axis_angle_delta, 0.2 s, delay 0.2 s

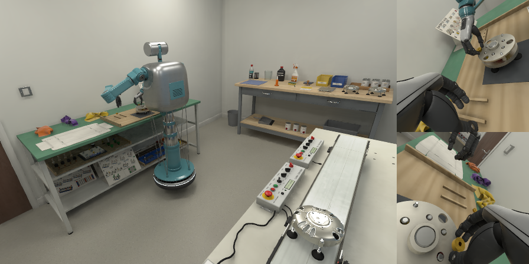R 494 6 105, 0 0 -100, 46 89 0, 27, tips 15 26 124, 24 67 126, 6 68 125. L 431 275 166, 0 0 -100, -71 70 0, 34, tips 15 -22 124, 24 -71 125, 7 -71 125. Base. Camera -1534 1245 739, 62 -67 -41, -75 -66 -4

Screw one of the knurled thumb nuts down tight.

right position: 0.2 0.1 0.1; rotation: 0.00 0.00 1.00 24.7; gripper: 1.9; thumb: 0.1 0.1 0.0; index: 0.0 -0.9 0.0; middle: 0.0 -0.6 0.0
left position: 0.0 0.0 0.0; gripper: 3.4; thumb: 0.0 0.0 0.0; index: 0.0 0.0 0.0; middle: 0.0 0.0 0.0
